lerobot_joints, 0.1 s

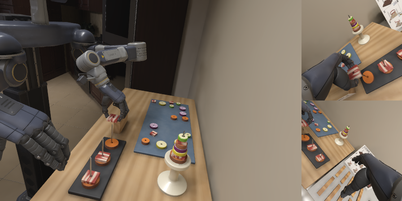R joints 76 82 -42 82 91 -102 -24, 443 -434 272, -1 1 -100, 88 48 0, 96, tips 15 -12 123, 21 106 124, 4 106 125, -13 107 122, -28 104 102. L joints 2 101 -90 103 66 -101 108, 413 -50 157, 0 0 -100, -99 -16 0, 40, tips 15 -19 124, 24 -73 125, 6 -74 125, -10 -42 56, -22 -41 51. Torso joints 583. Base. Camera 717 -625 542, -24 88 -42, 94 32 12
{"right_j1.pos": 75.9, "right_j2.pos": 81.7, "right_j3.pos": -42.4, "right_j4.pos": 82.3, "right_j5.pos": 90.5, "right_j6.pos": -102.2, "right_j7.pos": -23.8, "right_grip.pos": 100, "right_thumb_x.pos": 14.9, "right_thumb_y.pos": -12.0, "right_thumb_z.pos": 123.1, "right_index_x.pos": 21.1, "right_index_y.pos": 105.6, "right_index_z.pos": 124.2, "right_middle_x.pos": 3.9, "right_middle_y.pos": 106.3, "right_middle_z.pos": 125.3, "right_ring_x.pos": -12.5, "right_ring_y.pos": 106.7, "right_ring_z.pos": 121.6, "right_little_x.pos": -28.1, "right_little_y.pos": 104.4, "right_little_z.pos": 102.2, "left_j1.pos": 1.6, "left_j2.pos": 101.0, "left_j3.pos": -89.7, "left_j4.pos": 103.4, "left_j5.pos": 65.6, "left_j6.pos": -100.6, "left_j7.pos": 108.3, "left_grip.pos": 41, "left_thumb_x.pos": 15.1, "left_thumb_y.pos": -18.9, "left_thumb_z.pos": 124.1, "left_index_x.pos": 23.6, "left_index_y.pos": -73.1, "left_index_z.pos": 125.2, "left_middle_x.pos": 6.5, "left_middle_y.pos": -73.7, "left_middle_z.pos": 124.9, "left_ring_x.pos": -9.9, "left_ring_y.pos": -42.2, "left_ring_z.pos": 56.2, "left_little_x.pos": -21.7, "left_little_y.pos": -41.5, "left_little_z.pos": 50.8, "t1.pos": 583.1, "forward.pos": 0.0, "left.pos": 0.0, "turn_left.pos": 0.0}

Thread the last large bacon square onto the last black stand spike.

{"right_j1.pos": 75.8, "right_j2.pos": 81.7, "right_j3.pos": -42.4, "right_j4.pos": 82.4, "right_j5.pos": 90.5, "right_j6.pos": -102.2, "right_j7.pos": -23.6, "right_grip.pos": 100, "right_thumb_x.pos": 14.9, "right_thumb_y.pos": -12.0, "right_thumb_z.pos": 123.1, "right_index_x.pos": 21.1, "right_index_y.pos": 105.6, "right_index_z.pos": 124.2, "right_middle_x.pos": 3.9, "right_middle_y.pos": 106.3, "right_middle_z.pos": 125.3, "right_ring_x.pos": -12.6, "right_ring_y.pos": 106.7, "right_ring_z.pos": 121.6, "right_little_x.pos": -28.1, "right_little_y.pos": 104.3, "right_little_z.pos": 102.2, "left_j1.pos": -0.2, "left_j2.pos": 101.2, "left_j3.pos": -91.5, "left_j4.pos": 102.4, "left_j5.pos": 65.6, "left_j6.pos": -99.6, "left_j7.pos": 110.2, "left_grip.pos": 26, "left_thumb_x.pos": 15.8, "left_thumb_y.pos": -27.2, "left_thumb_z.pos": 122.9, "left_index_x.pos": 23.1, "left_index_y.pos": -68.6, "left_index_z.pos": 124.4, "left_middle_x.pos": 6.3, "left_middle_y.pos": -70.1, "left_middle_z.pos": 124.0, "left_ring_x.pos": -10.0, "left_ring_y.pos": -42.5, "left_ring_z.pos": 56.1, "left_little_x.pos": -20.9, "left_little_y.pos": -40.7, "left_little_z.pos": 51.2, "t1.pos": 582.8, "forward.pos": -0.1, "left.pos": -0.1, "turn_left.pos": 0.0}
